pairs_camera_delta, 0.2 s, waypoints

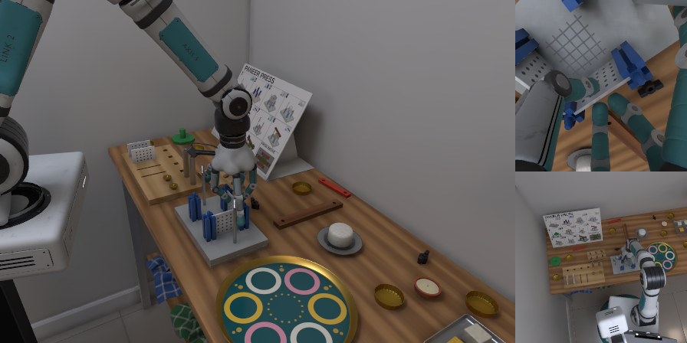R -58 60 919, -2 84 55, 87 -26 42, 15, tips 0 -17 146, 95 -31 141, 9 12 147, -10 12 146, -100 -32 140. Base. Camera 1416, 3 -87 -49

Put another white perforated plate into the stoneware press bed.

position x=-2 y=-37 z=-2 grip=+14 thumb thumb_x=+0 thumb_y=-7 thumb_z=+1 index index_x=+14 index_y=-4 index_z=-10 middle middle_x=+4 middle_y=+6 middle_z=+0 ring ring_x=-4 ring_y=+6 ring_z=+0 little little_x=-11 little_y=-4 little_z=-8 | base forward=+0 left=-1 turn_left=+0.0
